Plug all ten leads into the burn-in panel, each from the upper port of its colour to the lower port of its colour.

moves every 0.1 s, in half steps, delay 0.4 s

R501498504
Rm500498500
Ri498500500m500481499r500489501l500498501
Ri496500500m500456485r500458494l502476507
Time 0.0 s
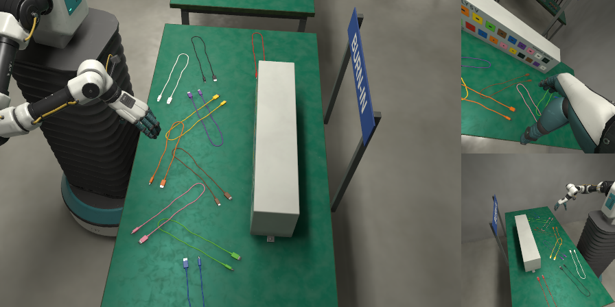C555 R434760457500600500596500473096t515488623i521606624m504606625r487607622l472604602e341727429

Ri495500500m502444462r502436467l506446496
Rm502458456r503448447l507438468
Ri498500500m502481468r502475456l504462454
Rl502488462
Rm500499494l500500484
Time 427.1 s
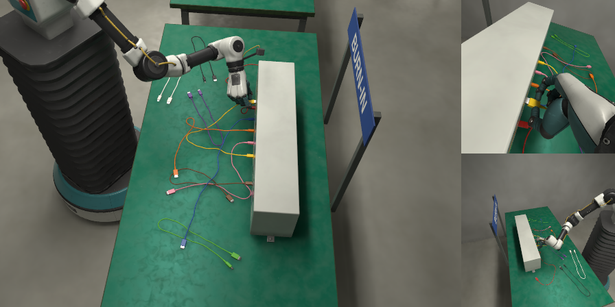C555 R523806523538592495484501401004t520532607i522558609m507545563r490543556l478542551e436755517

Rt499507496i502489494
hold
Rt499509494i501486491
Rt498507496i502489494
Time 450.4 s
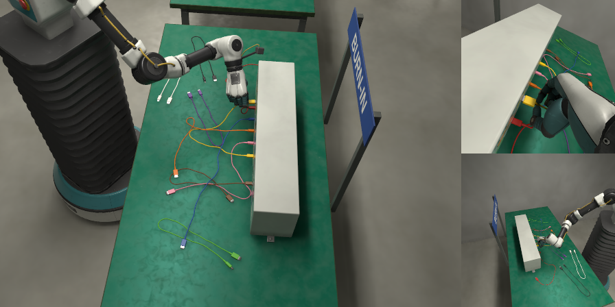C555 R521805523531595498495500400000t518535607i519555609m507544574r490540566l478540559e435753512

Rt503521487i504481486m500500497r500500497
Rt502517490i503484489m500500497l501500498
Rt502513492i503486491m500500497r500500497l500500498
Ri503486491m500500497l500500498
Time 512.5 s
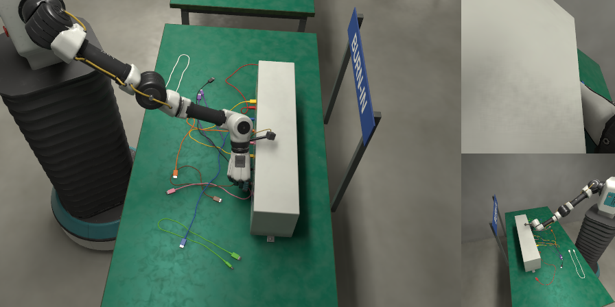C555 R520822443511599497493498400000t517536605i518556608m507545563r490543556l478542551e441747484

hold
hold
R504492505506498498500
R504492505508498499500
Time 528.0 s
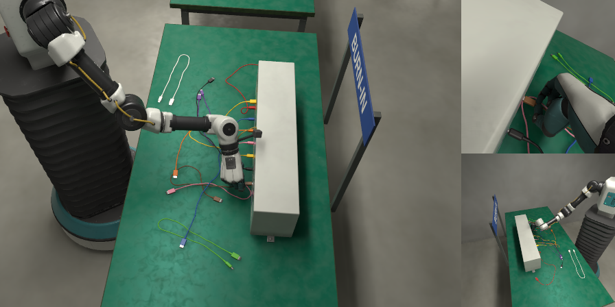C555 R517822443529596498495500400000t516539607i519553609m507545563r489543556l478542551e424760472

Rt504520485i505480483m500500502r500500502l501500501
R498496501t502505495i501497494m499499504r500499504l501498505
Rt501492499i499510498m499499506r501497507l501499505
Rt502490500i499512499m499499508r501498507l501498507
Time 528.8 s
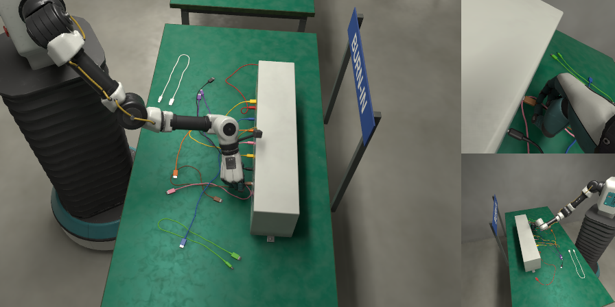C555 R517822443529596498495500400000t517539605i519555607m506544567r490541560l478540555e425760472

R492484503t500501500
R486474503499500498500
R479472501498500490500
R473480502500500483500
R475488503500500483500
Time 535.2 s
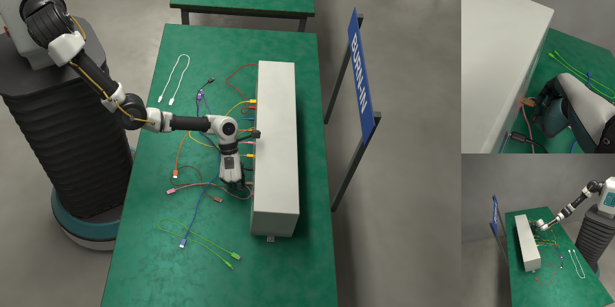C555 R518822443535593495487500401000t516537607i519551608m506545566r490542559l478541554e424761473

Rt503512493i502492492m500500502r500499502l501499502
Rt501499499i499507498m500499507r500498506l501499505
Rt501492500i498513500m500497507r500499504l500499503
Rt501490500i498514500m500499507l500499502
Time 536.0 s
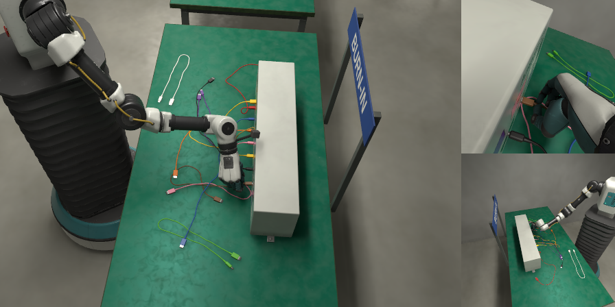C555 R517822443535594495487500401000t518536606i519557606m507543570r490541562l479540556e423761473

R490476502
R477464502501498502500r500500502
R461456504500492506500r500499501l501500501
R443464502501494508500t500498500i500502500
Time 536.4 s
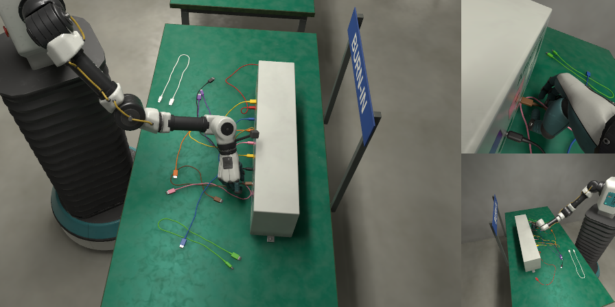C555 R516822443535593495487500401011t518528607i518566607m506543574r490541564l478540557e423761472

R428482497501504508500
R424504490500518506500
R429520486501528504500
R432528485501534502500
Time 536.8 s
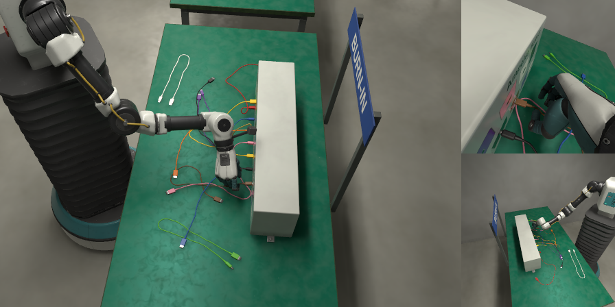C555 R513817443534594496489500401013t517527607i518567608m507544574r490541566l478539559e418763467

R436530483500534500500
R443526485500530500500
R455520489500524500500
R472510493500516500500
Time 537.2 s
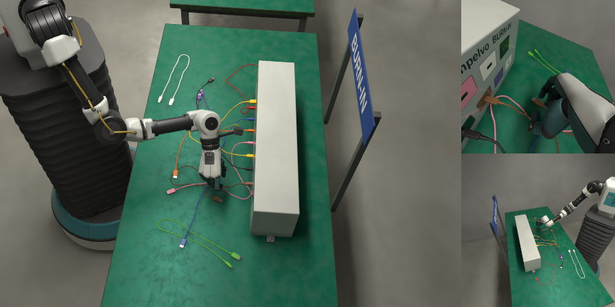C555 R498817441529595494479500402016t517526607i518569608m507544574r490540566l479539560e409764459

R486504497
R496498500
hold
hold
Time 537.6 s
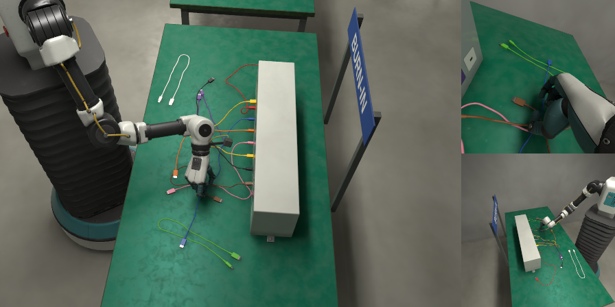C555 R487822438528595488459500409016t517526607i518569608m507544574r490540566l479539560e404765457

hold
R512506498500508500500
R525516493500516500500t500499500
R538522488500522500500
R541524485498524501500
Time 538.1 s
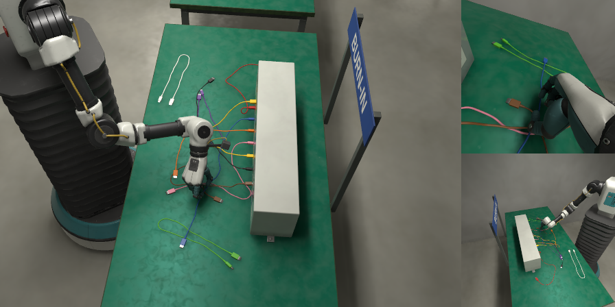C555 R485823437527595487456500410016t517526607i518569608m507544574r490540566l479539560e404765457

R532524488498518501500
R518524496500512500500
R506522498
R500520500
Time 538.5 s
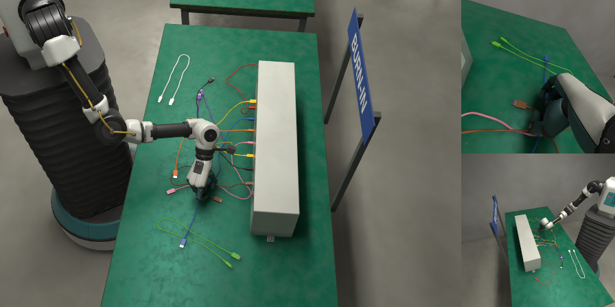C555 R489827435526595485448500414016t517525607i518569608m507544574r490540566l479539560e411765463

hold
R494508502i499501500
hold
hold
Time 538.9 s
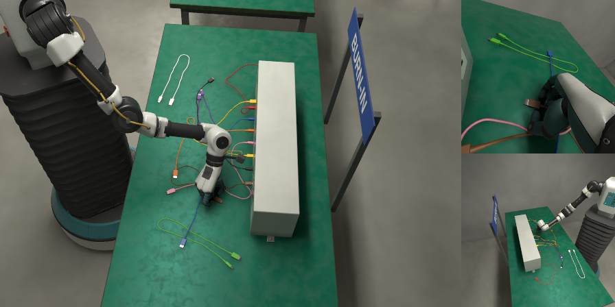C555 R494832433524596482440500420017t517525607i518569608m507544574r490540566l479539560e422762471

Rt500504501i500496501
hold
hold
Rt500504500i501495500
Ri501495500
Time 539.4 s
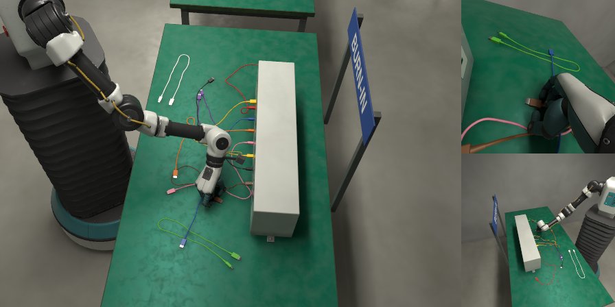C555 R495833433524595482440500420016t517525606i517569607m507544574r490540566l479539560e422761472

Rt499499500
Rt499497501i500496501
Ri500496501
Ri500496501
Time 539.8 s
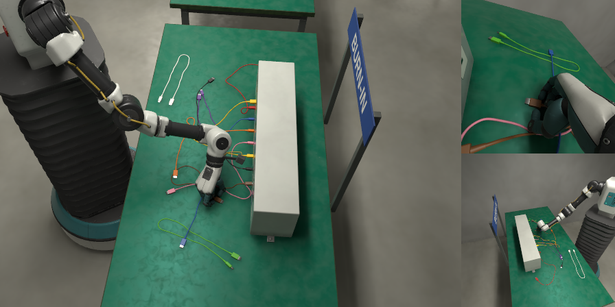C555 R495833433524595482440500420012t518527606i518565608m507544574r490540566l479539560e422761472

Ri500495501
hold
Ri500495501
Ri500495500
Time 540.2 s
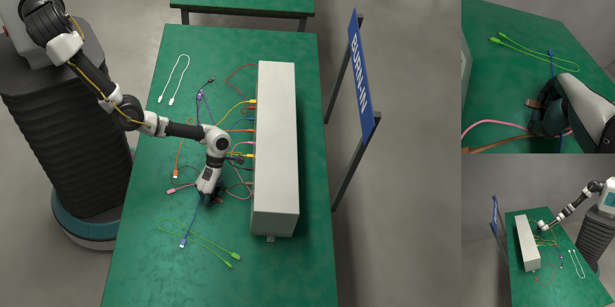C555 R494833433524595482440500420010t518526606i518559608m507544574r490540566l479539560e422761472

Rt500503499i501497498
Rt500512497i502490494m500500498r500501498l500500498
Rt501519493i503485489m500500497r500500497
R497498503t501520491i504482487m500500497l500500497
R494484502t501520490i504480487m500500497r500500497
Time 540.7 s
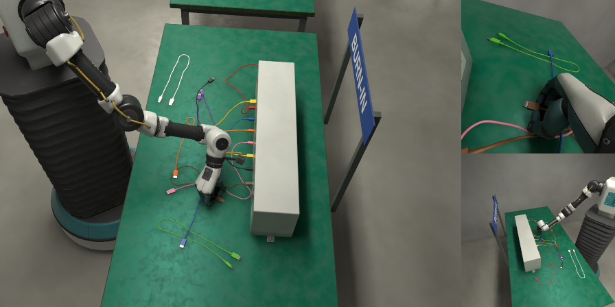C555 R494833433524595482440500420008t518526606i519555608m507544574r490540566l479539560e422761472

R496466508501498502500m500500497r500500497l501501498
R503448520500494500500t501517490i504481488m500500497l501501498
R510444545500488500500t500512492i503484490m500500497r500500497l501501498
R516452577498480501500t500507495i502488493m500500497l500500498
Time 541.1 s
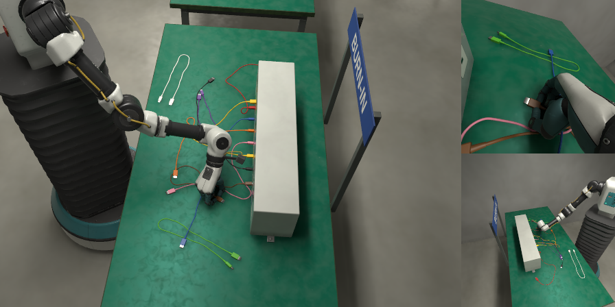C555 R495833434524595482440500420004t519531607i519556608m507544571r490540563l479540557e422761472

R522460599498472501500t500508495m500500497r500500497l500500498
R524466606500470500500i501487492m500500497l500500498
R526466605500472500500t501507495m500500497r499501498l500500498
R526466604500472500500m500501498l500501498
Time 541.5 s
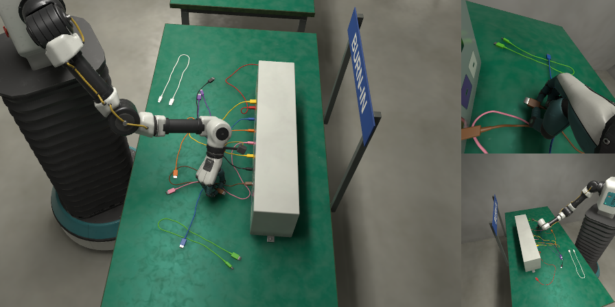C555 R495825437524596484444500417003t518532607i519556609m507544568r491540560l479541555e419763469

R526466604500472500500
R526466604503470501500m500501499r500501499l500501499
R526464604503470501500
R525466602500472500500
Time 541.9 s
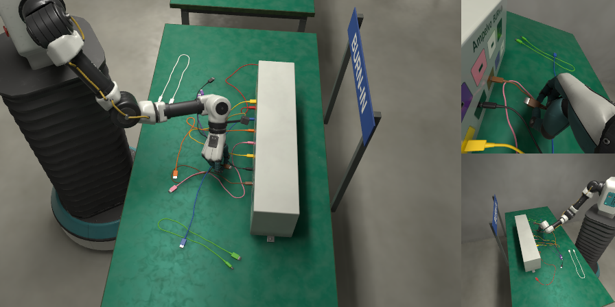C555 R501817461527596488463499407004t518532607i518557609m507544564r490540557l479541552e418766479

R521470590499476498500r500502499
R516476573500480500500
R510484543500488500500
R503490520
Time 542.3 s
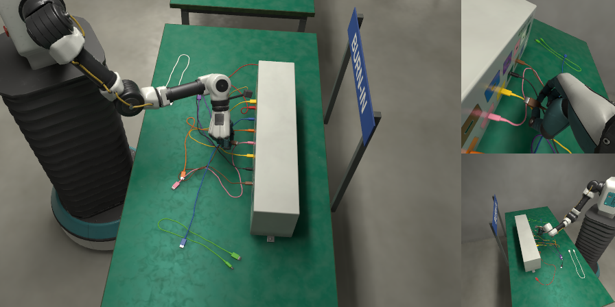C555 R507811482528596495483500402004t519532607i518557609m507545562r490541556l478542551e419766491

hold
hold
hold
hold
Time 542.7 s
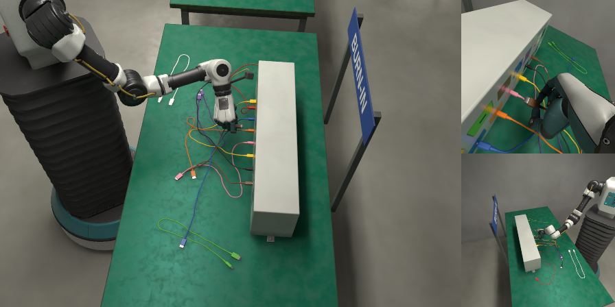C555 R510807495528596498494499400004t519532607i518557609m507545562r490543556l478542551e420765501

R508496499502500495500
R520496497503500490500
R528494496501502487500
R529494498501502487500
R529494498503502486500
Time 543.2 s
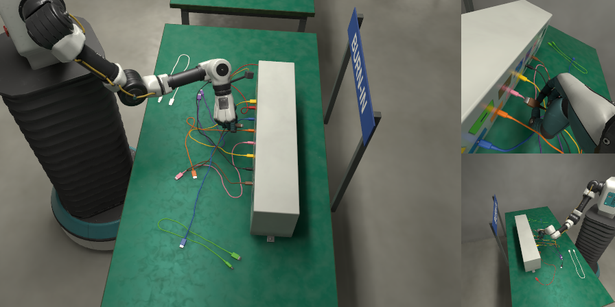C555 R510807495528596498494500400004t519532607i518557609m507545562r490543556l478542551e420765502

R526496497503502486500
R520496497
R513496500500502494500
R509496501
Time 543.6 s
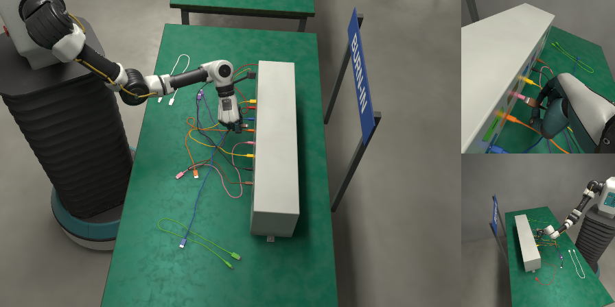C555 R516807494536593499494502400004t519532607i518557609m507545562r490543556l478542551e422764501

R504496500
hold
Rt500508495i503485491
R503496501t501511493i504483489
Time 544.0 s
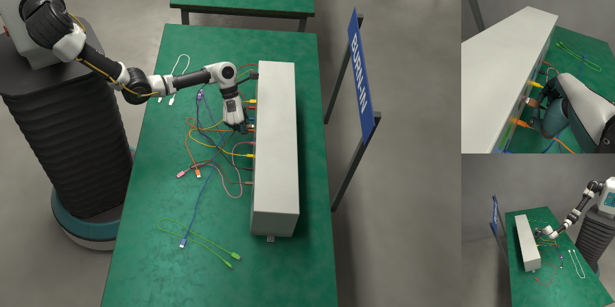C555 R521806494542591500493503400004t519532607i518557609m507545562r490543556l478542551e424762501

Rt501513492i504482487
Rt501515491i504480486
Rt502516490i505479485
Rt502517489i505478484
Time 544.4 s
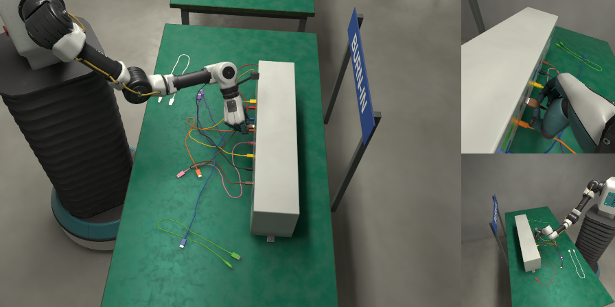C555 R521806494542591500492503400004t518532607i518557609m507545562r490543556l478542551e424762502

R502496499
R502494499503500503500
R502494499508498505500
R502492499501500508500
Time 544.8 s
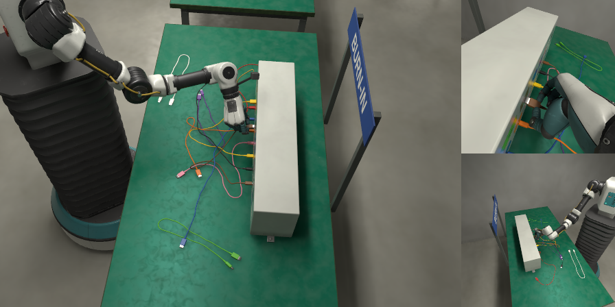C555 R521807493542591500492503400004t518532607i519556609m507545562r490543556l478542551e425762502

R502492499490500508500
R503492501490500508500
R503494501500500504500
R503494501505500502500
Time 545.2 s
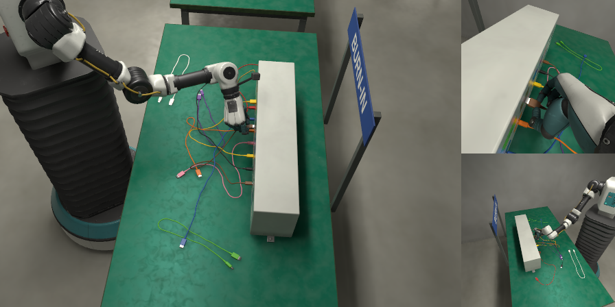C555 R521807493541591501492505400004t518532607i518556609m507545562r490543556l478542551e425761501

hold
hold
R498496501499500492500
R494498500499500485500
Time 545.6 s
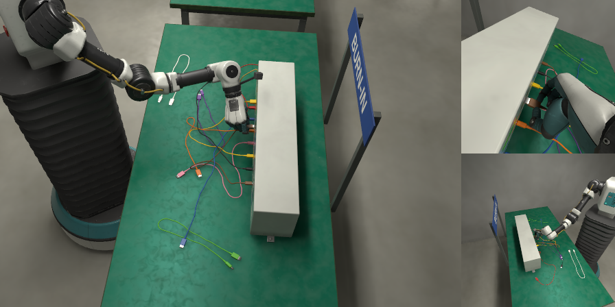C555 R521806493536593499492502400004t518532607i518556609m507545562r490543556l478542551e427760503

R494500500500500487500
Rt502516490i505480485
Rt501511493i504483489
Rt500506496i503487493m500500499r499501499l500501499
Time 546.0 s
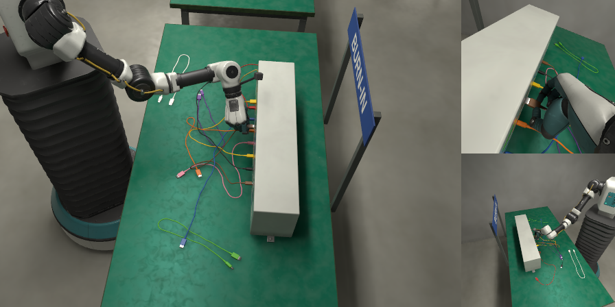C555 R521806493536593500492503400004t517532607i518556609m507545562r490543556l478542551e426760502

hold
hold
Ri503487492m500500501l500499501
R496496501r500499501
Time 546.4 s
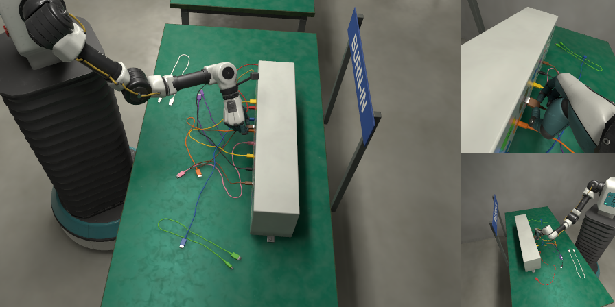C555 R521807493543590500492503400004t519532607i518556609m507545562r490543556l478542551e424762501

hold
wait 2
R496496501496498500500
R496494501493494498500
R498496501
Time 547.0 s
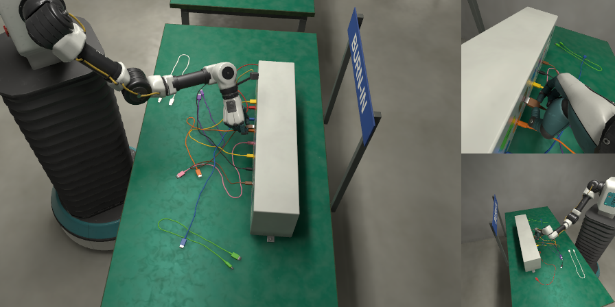C555 R521807493542591500492503400004t519532607i518557609m507545563r490543556l478542551e424762501

hold
R502496499499500498500
hold
hold
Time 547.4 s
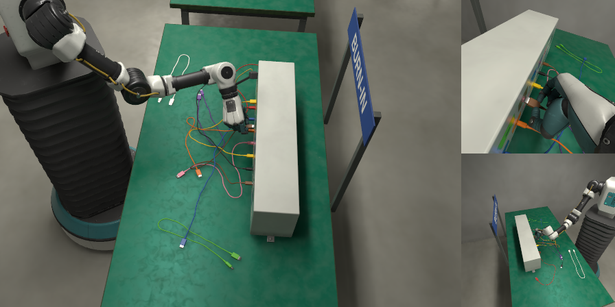C555 R521806493543590498494501400004t519532607i518557609m507545563r490543556l478542551e423763501

hold
hold
hold
R500494500
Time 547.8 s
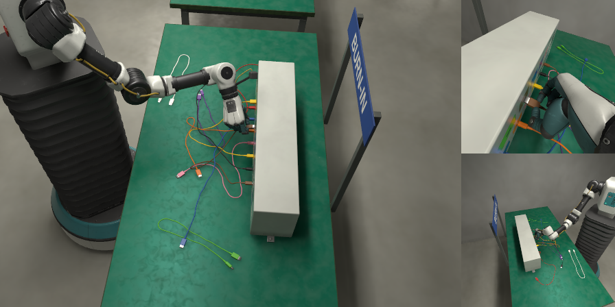C555 R521807493543590498495500400004t519532607i518557609m507545563r490543556l478542551e423763501

hold
Rt499506495i503487491
Rt499508495i503485490
Rt499510493i504483488
Rt500512493i504481487
